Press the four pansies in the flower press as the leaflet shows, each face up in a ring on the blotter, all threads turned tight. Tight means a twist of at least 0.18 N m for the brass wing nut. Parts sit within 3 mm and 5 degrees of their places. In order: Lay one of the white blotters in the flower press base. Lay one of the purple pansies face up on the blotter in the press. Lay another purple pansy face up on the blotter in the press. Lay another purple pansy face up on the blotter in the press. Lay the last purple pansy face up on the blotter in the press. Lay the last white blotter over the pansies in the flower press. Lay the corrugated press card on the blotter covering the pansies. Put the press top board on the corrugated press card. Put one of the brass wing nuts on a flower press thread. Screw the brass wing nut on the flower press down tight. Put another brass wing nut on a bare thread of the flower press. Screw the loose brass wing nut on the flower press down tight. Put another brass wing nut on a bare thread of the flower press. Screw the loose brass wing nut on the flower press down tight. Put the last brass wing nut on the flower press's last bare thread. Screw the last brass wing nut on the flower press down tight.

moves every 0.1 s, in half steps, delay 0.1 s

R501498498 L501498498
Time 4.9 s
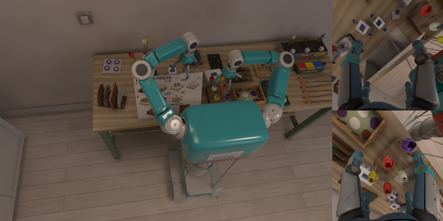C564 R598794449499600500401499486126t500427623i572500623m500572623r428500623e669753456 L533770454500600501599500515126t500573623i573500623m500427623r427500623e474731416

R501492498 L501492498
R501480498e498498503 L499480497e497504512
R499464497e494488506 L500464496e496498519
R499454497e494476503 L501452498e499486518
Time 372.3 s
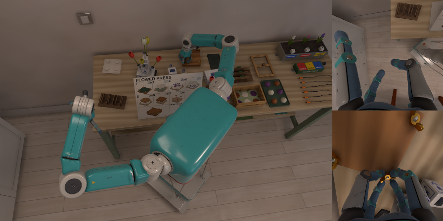C564 R541835518500600500454500411020t500483623i517500623m500516623r483500623e599755484 L412746357474594521563500577024t500519623i594500610m500482623r404500608e418728281

R501498498502610501500
R501498498502610501500
R500496500501610498500i501500500e497494501
R500498500501610498500
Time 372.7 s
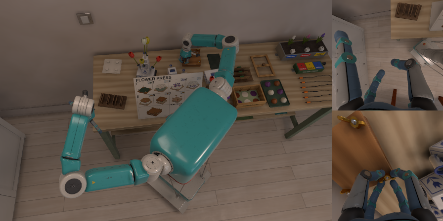C564 R541835518499600500403499474020t500483623i516500623m500516623r483500623e600755484 L412746357474594521563500577024t500519623i594500610m500482623r404500608e418728281

R500498500503608499500r501500500
R501498498500608500500
R501496498500610500500
R501498498501610498500e496494502
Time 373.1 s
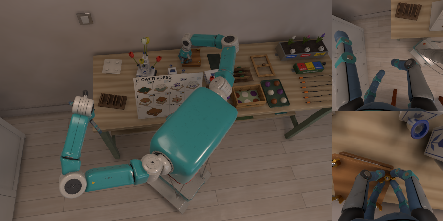C564 R541835518500600500421500562020t500483623i517500623m500516623r482500623e599755484 L412746357474594521563500577024t500519623i594500610m500482623r404500608e418727281

R501498498501610498500r502500500
R501496498502610501500i499500501
R501498498502610501500i499500500
R501498498501608498500
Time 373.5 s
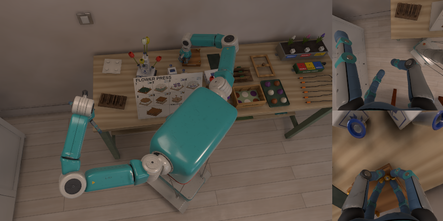C564 R541835518500600501492499600020t500483623i517500624m500516623r483500624e599754484 L411746357474594521563500578024t500519623i594500610m500482623r404500608e418727281

R501498498501608498500r502500499
R501498498500610500500
R501496498502610501500e499496502
R501496498503610499500
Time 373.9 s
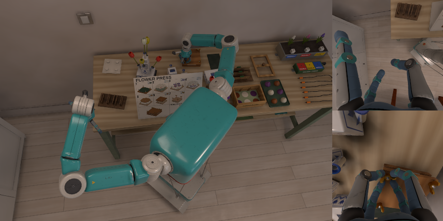C564 R541835518500600500568500573020t500483623i517500623m500516623r484500623e599754484 L411746357474594521563500577024t500519623i594500610m500482623r404500608e418727281

R498494499501600498500
R498476499
R500456500500496500500t500498500i502500500m500502500r499500500
R500454500501442503500r499500499
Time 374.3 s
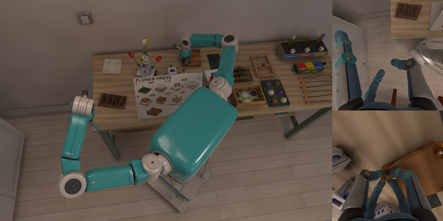C564 R541832518501600500596499529020t500483623i517500623m500516623r483500623e600752484 L411746357474594521563500577024t500519623i594500610m500482623r404500608e418727281

R503466499499404502500t500499500m500502500r498500500
R503482499498390499500e501488498
R501494498500388500500
R500496500499386502500
